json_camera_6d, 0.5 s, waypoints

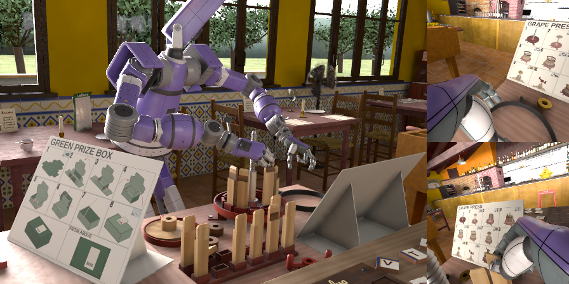R 186 69 1455, 58 56 59, 71 0 -71, 2, tips 16 38 124, 19 57 125, 6 54 125, -10 33 67. L 362 102 1793, -8 92 -38, -100 -5 8, 68, tips 15 -5 125, 24 -88 125, 6 -88 125, -10 -41 65. Base. Camera 616, 3 -98 -22
{"right": {"position": [0.186, 0.069, 1.455], "rotation": [0.400, -0.827, 0.395, 0.707, 0.004, -0.708], "gripper": 0.002, "thumb": [0.016, 0.038, 0.124], "index": [0.019, 0.057, 0.125], "middle": [0.006, 0.054, 0.125], "ring": [-0.010, 0.033, 0.067]}, "left": {"position": [0.362, 0.102, 1.793], "rotation": [-0.057, -0.385, -0.921, -0.995, -0.051, 0.083], "gripper": 0.068, "thumb": [0.015, -0.005, 0.125], "index": [0.024, -0.088, 0.125], "middle": [0.006, -0.088, 0.125], "ring": [-0.010, -0.041, 0.065]}, "base": [0.000, 0.000, 0.000]}

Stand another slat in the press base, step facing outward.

{"right": {"position": [0.186, 0.083, 1.458], "rotation": [0.401, -0.827, 0.394, 0.706, 0.005, -0.708], "gripper": 0.000, "thumb": [0.020, 0.075, 0.104], "index": [0.020, 0.039, 0.116], "middle": [0.004, 0.037, 0.115], "ring": [-0.010, 0.033, 0.067]}, "left": {"position": [0.361, 0.102, 1.793], "rotation": [-0.057, -0.385, -0.921, -0.995, -0.051, 0.083], "gripper": 0.068, "thumb": [0.015, -0.005, 0.125], "index": [0.024, -0.088, 0.125], "middle": [0.006, -0.089, 0.125], "ring": [-0.010, -0.041, 0.065]}, "base": [0.000, 0.000, 0.000]}
